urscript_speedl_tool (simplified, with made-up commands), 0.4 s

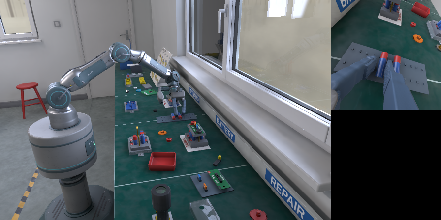R 44 603 1353, 8 71 -70, -99 -3 -14, 24. Base. Camera 629, -2 39 92, 100 5 0

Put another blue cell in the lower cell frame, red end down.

speedl(in_tool([0.000, 0.000, 0.000, 0.00, 0.00, 0.00]), a=5)
rq_move(235)
set_base([0.000, 0.000, 0.000])
